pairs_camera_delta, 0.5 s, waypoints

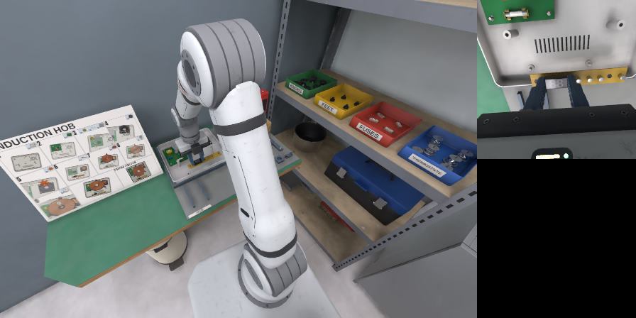R -172 5 759, 1 67 74, 84 -41 35, 33. Base. Camera 648, 0 -66 -75

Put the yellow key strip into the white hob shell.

position x=-20 y=+23 z=+17 rotation rx=-0.3 ry=+0.0 rz=+0.7 grip=-12 | base forward=+0 left=+0 turn_left=+0.0
